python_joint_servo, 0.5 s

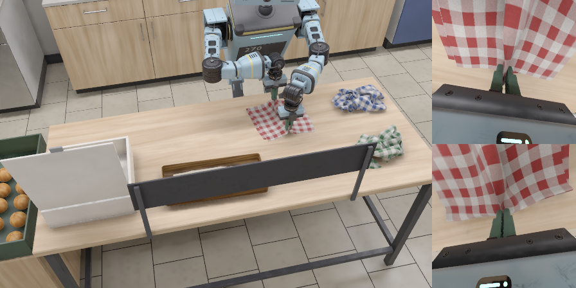R joints 118 18 -90 113 84 -90 95, 416 -18 55, 7 1 -100, -1 -100 -1, 2. L joints 119 -5 -95 43 93 -86 -133, 630 -11 41, 0 0 -100, 0 100 0, 7. Torso joints 364. Base. Camera 1966 -582 1386, -69 11 -71, 19 98 -3
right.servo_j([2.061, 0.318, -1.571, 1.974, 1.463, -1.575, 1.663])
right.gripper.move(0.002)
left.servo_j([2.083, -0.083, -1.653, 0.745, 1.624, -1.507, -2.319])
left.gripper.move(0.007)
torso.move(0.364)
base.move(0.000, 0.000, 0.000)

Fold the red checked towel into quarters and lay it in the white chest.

right.gripper.move(0.000)
left.servo_j([2.109, -0.077, -1.633, 0.755, 1.629, -1.538, -2.315])
left.gripper.move(0.004)
